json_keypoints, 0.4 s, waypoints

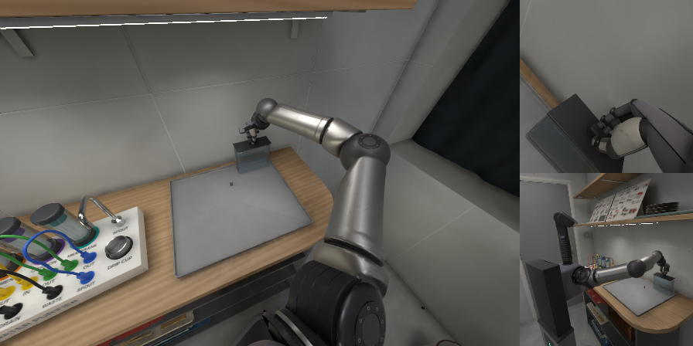R 574 -439 1007, 7 -1 -100, 94 -33 7, 9, tips 12 26 104, 20 48 105, 5 48 105, -8 36 46. Base. Head -43 45. Camera 111 -58 1410, 52 -48 -70, -68 -74 0
{"arm": {"points": [566.2, -437.0, 1126.7, 560.6, -433.7, 1006.0, 588.3, -443.4, 1008.1], "thumb": [12.2, 25.8, 104.4], "index": [19.6, 47.9, 105.2], "middle": [4.9, 47.9, 105.2], "ring": [-8.4, 36.4, 46.5]}, "base": [0.0, 0.0, 0.000], "head": [-0.742, 0.780]}

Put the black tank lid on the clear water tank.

{"arm": {"points": [565.3, -437.2, 1118.0, 565.2, -435.3, 997.6, 584.0, -441.9, 999.1], "thumb": [12.8, 37.8, 101.1], "index": [18.5, 41.7, 103.1], "middle": [4.7, 42.2, 102.4], "ring": [-8.4, 36.5, 46.3]}, "base": [0.0, 0.1, 0.000]}
